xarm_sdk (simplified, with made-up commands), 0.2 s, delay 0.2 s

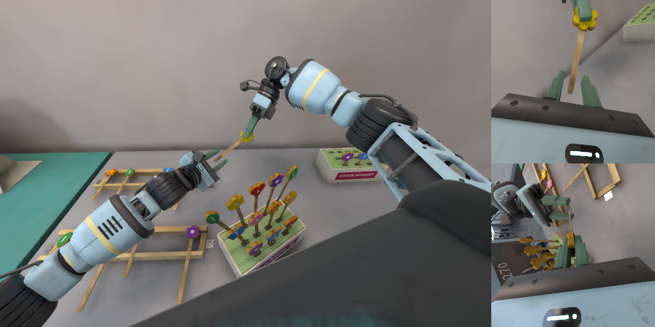R 546 -207 244, -26 61 -75, 70 -41 -58, 9. L 542 -110 181, 60 -77 -22, -71 -38 -60, 33. Base. Head -21 43. Camera 99 -30 573, 68 -26 -69, -36 -93 0
right.set_servo_cartesian([546.5, -206.7, 244.2, -142.5, -18.8, 45.6])
right.set_gripper_position(73)
left.set_servo_cartesian([542.0, -109.8, 181.4, -110.3, -50.5, -126.2])
left.set_gripper_position(251)
base.move(0.0, 0.0, 0.0)
head.move(-21.2, 43.5)

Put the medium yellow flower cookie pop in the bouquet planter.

right.set_servo_cartesian([546.5, -240.6, 250.1, -143.8, -18.2, 46.6])
right.set_gripper_position(68)
left.set_servo_cartesian([535.0, -80.9, 179.5, -111.9, -50.8, -123.9])
base.move(-0.1, 0.1, 0.0)
